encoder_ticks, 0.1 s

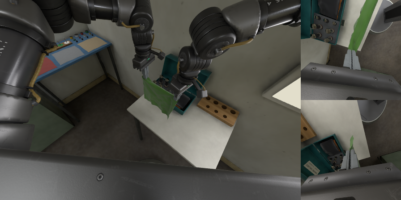R joints 119 14 -113 122 -60 13 -29, 428 -89 290, 4 5 -100, -72 69 1, 2. L joints 112 7 -113 84 -70 26 46, 559 68 289, -3 -4 -100, -86 51 0, 1. Torso joints 828. Base. Head 5 55. Camera 122 5 693, 57 5 -82, 9 -100 0
3407,2204,767,3440,1366,2201,1721,2,3317,2123,764,2998,1252,2340,2576,1,828,0,0,2048,2104,2673

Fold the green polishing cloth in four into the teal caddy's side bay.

3428,2224,771,3451,1359,2222,1680,3,3329,2112,774,2995,1243,2352,2578,3,828,0,0,2048,2105,2673
